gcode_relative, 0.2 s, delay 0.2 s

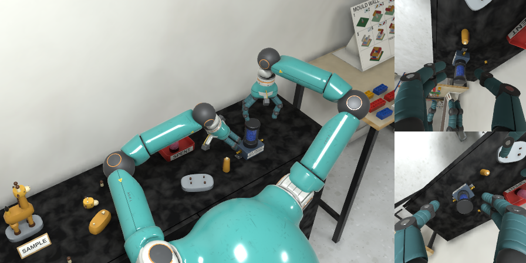R 398 -385 238, 1 0 -100, 55 83 0, 80, tips 0 -49 145, 12 48 147, -12 48 147. L 408 -241 190, 15 -54 -83, 96 27 0, 54, tips 0 36 146, 12 -35 147, -12 -35 147. Base. Camera -506 548 1299, 60 -44 -67, -58 -82 1

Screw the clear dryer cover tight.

T1 G91 G1 X0.0 Y0.0 Z0.0 A0.0 B0.0 C0.0 S79.9
T2 G91 G1 X0.0 Y0.0 Z0.0 A0.0 B0.0 C0.0 S54.1
